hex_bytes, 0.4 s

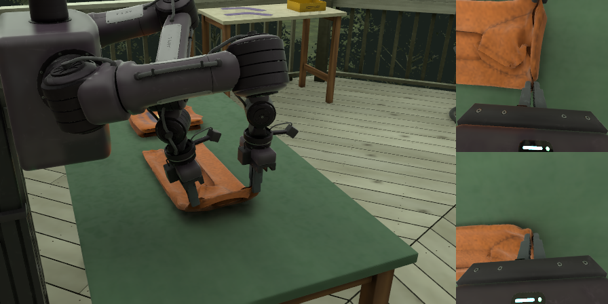R 69 596 1039, -2 100 5, 39 6 -92, 5. L -81 595 975, 17 98 13, 39 5 -92, 5. Base. Camera 664, 0 43 90, 100 0 0

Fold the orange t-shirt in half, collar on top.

7FC6BE5E2752804804F578756CC5E776A7FF7E9FFF800800800
